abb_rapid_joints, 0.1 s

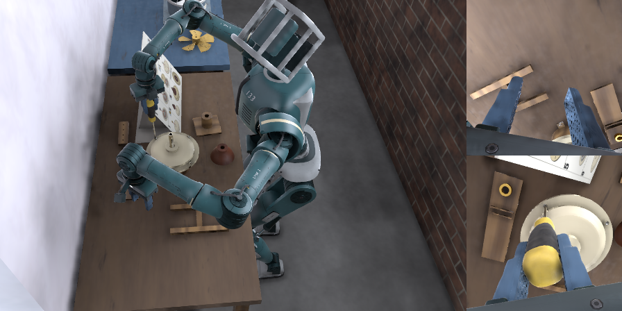R joints 115 15 -105 83 -66 85 -59, 477 -30 264, 1 0 -100, -84 -55 -1, 29. L joints 111 66 -96 92 -80 103 81, 455 391 281, 0 -1 -100, 81 -58 1, 46. Torso joints 349. Base. Camera 221 1126 1371, -3 -64 -76, -100 1 3
T_ROB_R: MoveAbsJ [114.7,15.3,-104.8,83.4,-65.6,85.2,-59.1], vmax, fine, tool0;
T_ROB_R: g_MoveTo 28.8;
T_ROB_L: MoveAbsJ [111.4,65.9,-95.7,91.5,-80.4,103.3,81.0], vmax, fine, tool0;
T_ROB_L: g_MoveTo 45.7;
Set_torso [349.1];
Set_base [0.0,0.0,0.0];

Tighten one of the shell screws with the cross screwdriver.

T_ROB_R: MoveAbsJ [116.5,14.9,-108.3,83.3,-63.0,82.6,-32.0], vmax, fine, tool0;
T_ROB_R: g_MoveTo 0.0;
T_ROB_L: MoveAbsJ [111.4,65.8,-95.7,91.4,-80.4,103.4,80.9], vmax, fine, tool0;
Set_base [0.0,0.1,0.0];
